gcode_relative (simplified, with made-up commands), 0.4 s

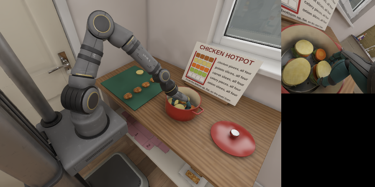R 448 -189 62, 0 0 -100, 47 -88 0, 52, tips 12 6 105, 18 71 106, 3 70 105. Base. Camera -33 -431 625, 49 56 -67, 72 -69 -4

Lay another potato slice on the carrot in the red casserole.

G91 G1 X0.1 Y0.4 Z-7.1 A0.0 B0.0 C0.0 S36.8
